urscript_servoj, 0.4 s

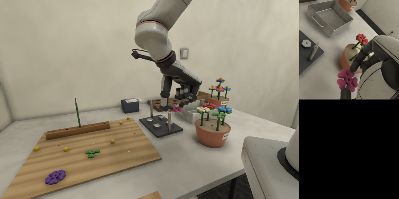R joints 11 4 130 -60 77 111, 391 -199 181, 1 0 -100, -51 -86 -1, 27, tips 24 34 155, 24 99 157, 9 64 89, -14 60 80, -31 59 72. Torso joints 582. Base. Camera 290 298 365, 37 -89 -27, -92 -38 -1
servoj([0.1955, 0.0713, 2.2741, -1.0439, 1.3370, 1.9366])
rq_move(204)
set_thumb([0.024, 0.034, 0.155])
set_index([0.024, 0.099, 0.157])
set_middle([0.009, 0.064, 0.089])
set_ring([-0.014, 0.060, 0.080])
set_little([-0.031, 0.059, 0.072])
set_torso([0.582])
set_base([0.000, 0.000, 0.0000])

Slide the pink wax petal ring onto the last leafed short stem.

servoj([0.3254, -0.0050, 2.2854, -1.0264, 1.5106, 1.9366])
rq_move(233)
set_thumb([0.024, 0.041, 0.153])
set_index([0.025, 0.093, 0.155])
set_little([-0.031, 0.059, 0.073])
